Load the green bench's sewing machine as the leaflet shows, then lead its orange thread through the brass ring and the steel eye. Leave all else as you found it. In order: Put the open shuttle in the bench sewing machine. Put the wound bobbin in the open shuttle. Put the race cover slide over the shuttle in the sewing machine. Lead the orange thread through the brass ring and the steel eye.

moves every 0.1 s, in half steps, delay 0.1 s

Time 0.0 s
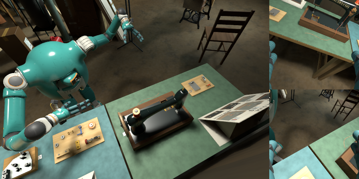C553 R413658350537546581592467477126t500425646i512574647m488574647e332675305 L490647473537549421420472446126t500575645i512426647m488426647e426678537

hold
R498490501 L498492501
R499470502498500499500e502478508 L497474503498500499500e508488498
R497452503497500497500e503458518 L497458505497500497500e511478496
R499448503e499448523 L499454503e510468499
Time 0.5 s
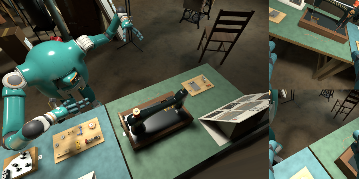C553 R412653350537546580591466478126t500425646i512574647m488574647e332673306 L490643474537547420420472447126t500575645i512426647m488426647e427677537

R500466500e496456526 L500464500e509466501
R501482498501500502500e496468528 L503478497503500503500e507472502
R503504497503500503500e500492521 L505498494e506486500
R504514499 Le502496499
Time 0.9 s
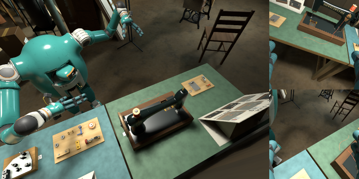C553 R412645350537546581591466478126t500425646i512574647m488574647e332663311 L490636473537548420420472447126t500575645i512426647m488426647e429670537

L502502499
L501496502500500500500
R500494500
hold
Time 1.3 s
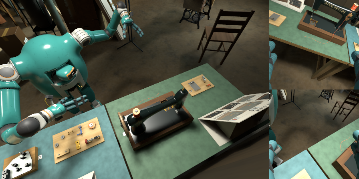C553 R413647350537546581592467477126t500425646i512574647m488574647e332664312 L490637473536549421420472446126t500575645i512426647m488426647e430670537

hold
hold
hold
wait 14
R489500491497504497500t500504500i500496500m500496500 L494490475492506500500t500496500i500504500m500504500
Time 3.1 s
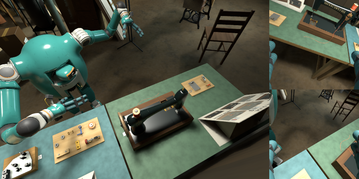C553 R413647350537546581592467477126t500425646i512574647m488574647e332664312 L490636473536549421420472446126t500575645i512426647m488426647e430670537

R479500479493506492500t500512500i500488500m500488500 L490476447484516501500t500488500i500512500m500512500
R470502470487510485500 L482462420475524501500t500488500i500512500m500512500
R464504465484514482500t500510499i500490499m500490499 L472450404466530504500t500490500i500511500m500511500
R462502464480516481500t500507499i500490499m500490499 L464442398461534510500t500493500i500511500m500511500
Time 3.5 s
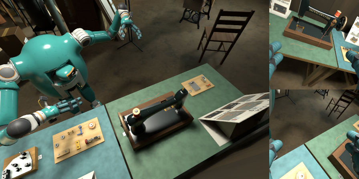C553 R408647345545548575587458475109t500436646i512562647m488562647e326665311 L487630459524537410415464462109t500564646i512438647m488438647e435671533

R465500467478516482500t500506500i500489500m500489500 L457436402462534512500t500494500i500511500m500511500
R468502472476514482500t500506500i500488500m500488500 L453430410461534516500t500495500i500511500m500511500
R471502473474512485500t500506500i500487500m500487500 L451426415459536523500t500494500i500511500m500511500
R473500475473510487500t500507500i500488500m500488500 L450422419459536529500t500493500i500511500m500511500
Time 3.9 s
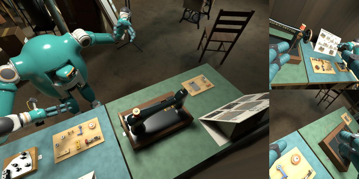C553 R401648338560553560577442474088t500444646i512549647m488549647e312666311 L476614438497510401414448498089t500556646i512451647m488451647e446673523

R476500476473510487500t500508500i500488500m500488500 L449416424459536536500t500492500i500511500m500511500
R476502476471508488500t500509500i500488500m500488500 L455412428460534548500t500491500i500512500m500512500
R476502478470508490500t500509500i500488500m500488500 L462412430465534557500t500491500i500512500m500512500
R477500480470506492500t500509500i500488500m500488500 L479420431471532563500t500491500i500512500m500512500
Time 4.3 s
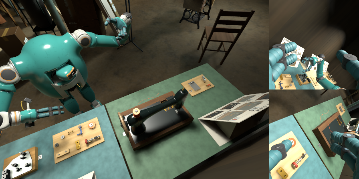C553 R396648332569558544570430483064t500454645i512535647m488535647e302666311 L465595422473475407439430536066t500547646i512464647m488464647e457673511

R477500480469506495500t500510500i500488500m500488500 L495430430480526571500t500491500i500513500m500513500
R479502479467504495500t500512500i500488500m500488500 L512450423490520576500t500489500i500506500m500506500
R479500479467502495500t500512500i500488500m500488500 L523470420499516578500t500488500i500506500m500506500
R480502481468502497500t500512500i500495500m500495500 L537496415507508577500t500487500
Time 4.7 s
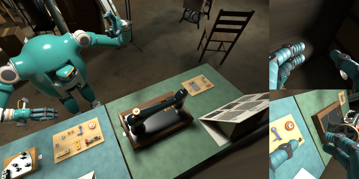C553 R391648327573563526566425499037t500466646i512521647m488521647e295663312 L465581405477450416491416553042t500535646i512476647m488476647e465668502

R480502481468500499500t500512500i500495500m500495500 L544520411517502576500t500497499i500504499m500504499
R480502481469498501500t500512500 L548548412527496575500t500489496i500510497m500510497
R480500481469498501500t500503499i500496499m500496499 L547570416532492570500t500496499i500502499m500502499
R482500483469498501500t500510496i500490497m500490497 L542582433533488559500t500489497i500506498m500506498e496362507
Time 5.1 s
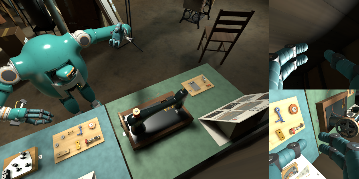C553 R386649322573567511565426517017t500480646i512515647m488515647e289660312 L475587386503457410540418540024t500524644i512483645m488483645e469644508

R485502484471498503500t500502500i500499500m500499500 L539586450534486550500t500501501i500495501m500495501e496394495
R485500486474496504500t500509497i500495498m500495498 L535592464537484545500t500501501e497424490
R483500484474494504500t500499502i500504501m500504501 L532598474538482543500t500503502e500444481
R482500483472494504500t500501500i500501500m500501500 L527604485540480542500i500498501m500498501e502460480
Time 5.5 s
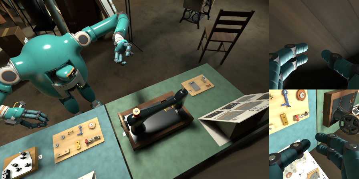C553 R383649319572570498566433534006t500487643i512510645m488510645e285657312 L484607376525487404566430527024t500522645i512480646m488480646e469622507

R481504481471494507500t500498502i500504502m500504502 L525616499544478541500
R481500481469492508500i500503501m500503501 L521620514545476538500
R480500481471490507500 L517620528547476538500
R479502479471488509500 L512616540547476536500
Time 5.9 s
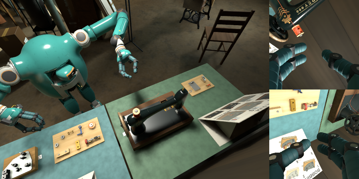C553 R378649314569571486566446552011t500485645i512513646m488513646e281654313 L490634377540527412581444520026t500522645i512479647m488479647e470616504

R479502479472488511500 L508610552547474531500
R478500477474488510500 L503604564547474530500
R478502475474486510500 L498596574547474530500
R475502474474484510500e482504510 L492586584548472527500
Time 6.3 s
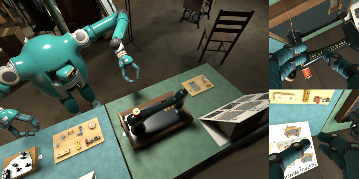C553 R373650309565572477564464568012t500485645i512514646m488514646e276652315 L491658391544564437589458519026t500522645i512479647m488479647e471616502

R473502473474484510500 L486576592547472525500
R473504473475488508500 L486564590545476524500
R476502478477492507500 L488544575535480519500
R485502484485494505500 L491526551524486511500
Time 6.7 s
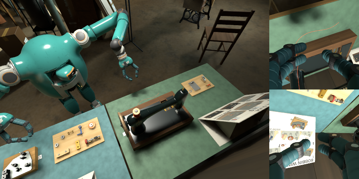C553 R368650303563571470558483580012t500485645i512514646m488514646e272653317 L488674411538587471592468523026t500522645i512479647m488479647e471616503

R493500492492498502500 L497512524
hold
R500500500
hold
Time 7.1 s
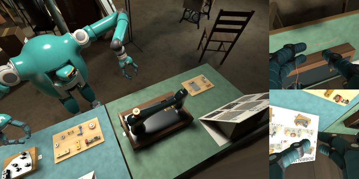C553 R366650301562571467557488582012t500485645i512514646m488514646e270654319 L487677416537591479592469525026t500522645i512479647m488479647e471616503

hold
L500500500
B500501500
B500503499
B501505498
B501507498
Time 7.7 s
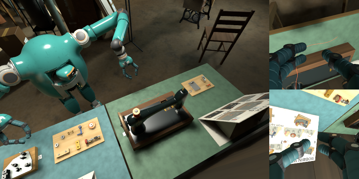C553 R366650302562571467557488581012t500485645i512514646m488514646e270654319 L488677417537591479592469525026t500522645i512479647m488479647e471616503

B502510498
B502512497
B502514496
B502516495
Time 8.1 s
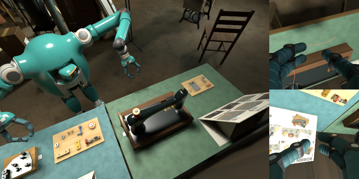C553 R369650304562571467557488581012t500485645i512514646m488514646e273654322 L491677418537591479592469524026t500522645i512479647m488479647e475616504

B503518494
B503520494
B503523494
B503525493
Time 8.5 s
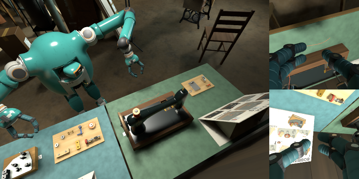C553 R374650308562571465559488580012t500485645i512514646m488514646e277654328 L498677420536591478592469522026t500522645i512479647m488479647e483616507

B504526492
B504527492
B505529492
B505531491
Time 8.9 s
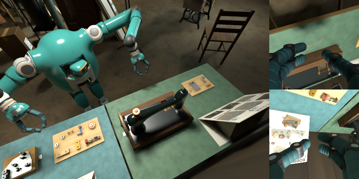C553 R381650315561571464561488578012t500485645i512514646m488514646e285654336 L508677423536591477593469520026t500522645i512479647m488479647e494616510

B505532491
B505533491
B505534490
B505536489
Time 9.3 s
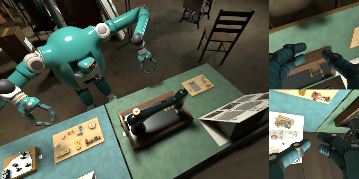C553 R390650322560571462563488577012t500485645i512514646m488514646e294654346 L519677427535591476593469518026t500522645i512479647m488479647e508616514

B505537489
B506537490
B506538490
B506539489
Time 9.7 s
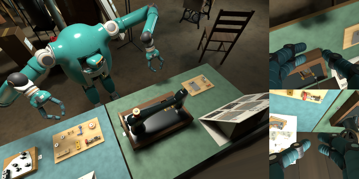C553 R400650330558571460565488575012t500485645i512514646m488514646e305654357 L533677431534591475594469515026t500522645i512479647m488479647e524616518

B506539488
B506539488
B506540489
B506540489
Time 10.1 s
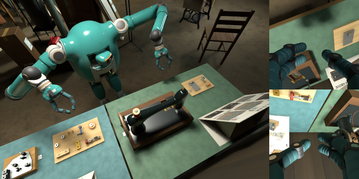C553 R411650338557571458568488572012t500485645i512514646m488514646e317654368 L547677434533591474594469511026t500522645i512479647m488479647e542616521

B506540489
B506539488
B506539489
B506538489
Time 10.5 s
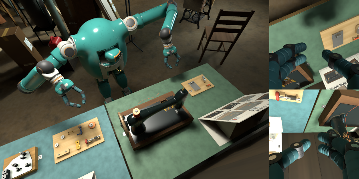C553 R422650346555571456571488570012t500485645i512514646m488514646e329654379 L562677437532591473595469508026t500522645i512479647m488479647e560616525

B506538489
B506537489
B506536490
B505535490
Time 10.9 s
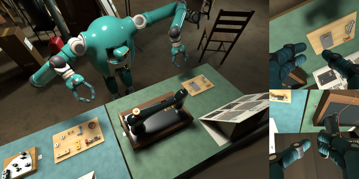C553 R434650353554571454573488567012t500485645i512514646m488514646e342654390 L576677439531591471595469505026t500522645i512479647m488479647e577616527

B505535490
B505533490
B505532491
B504530491
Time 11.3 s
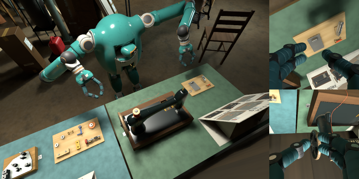C553 R444650359552571453575488565012t500485645i512514646m488514646e353654398 L589677441530591471595469502026t500522645i512479647m488479647e592616529

B504528492
B504527492
B504526493
B504524493
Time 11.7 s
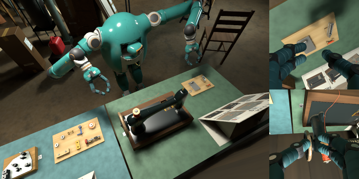C553 R452650364551571452577488563012t500485645i512514646m488514646e363654406 L599677442530591470595469499026t500522645i512479647m488479647e605616530

B503521494
B503519495
B503518495
B502516495
